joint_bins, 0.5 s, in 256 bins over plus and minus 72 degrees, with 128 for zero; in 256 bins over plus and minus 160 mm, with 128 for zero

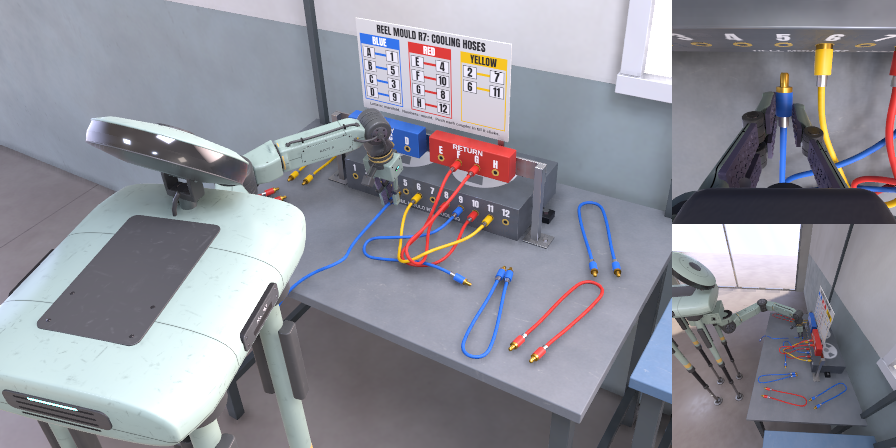R joints -31 100 90 81 -94 -82 -34, 850 -121 77, 20 -6 -98, -29 -96 0, 16. Torso joints 615. Base. Camera -674 -620 1210, 73 32 -60, 32 -94 -11

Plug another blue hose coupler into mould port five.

130 126 130 125 129 130 129 0 128 128 128 128
